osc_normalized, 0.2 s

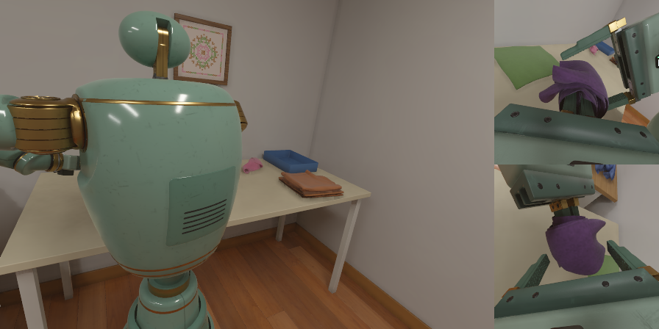R 423 50 224, 58 40 -71, 77 2 64, 110. L 430 68 217, 27 -92 -28, -93 -32 16, 4. Base. Camera -566 320 564, 64 -70 -31, -71 -70 11

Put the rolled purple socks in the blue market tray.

[0.070, 0.052, -0.100, 0.000, 0.000, 0.000, -0.99, 0.000, 0.000, 0.000, 0.000, 0.000, 0.000, 1.00, 0.000, 0.000, 0.000]
